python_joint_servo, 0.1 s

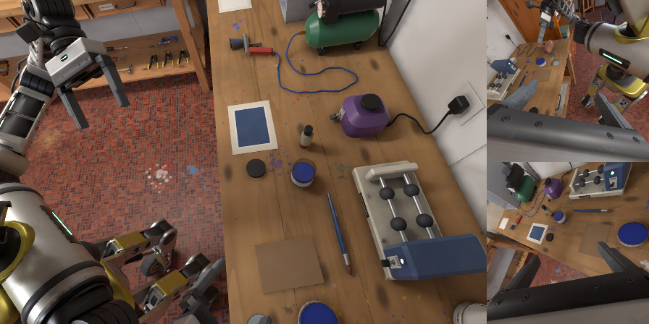R joints 115 125 -56 143 -65 86 45, 243 -361 259, 74 12 -66, -18 -91 -36, 110. L joints 88 35 -45 98 -42 92 -63, 326 52 345, -40 -73 -55, -66 65 -38, 110. Torso joints 378. Camera 292 -383 717, 28 33 -90, 62 -78 -9
right.servo_j([2.005, 2.180, -0.980, 2.501, -1.126, 1.494, 0.779])
right.gripper.move(0.110)
left.servo_j([1.541, 0.610, -0.784, 1.703, -0.727, 1.603, -1.099])
left.gripper.move(0.110)
torso.move(0.378)

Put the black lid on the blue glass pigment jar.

pass
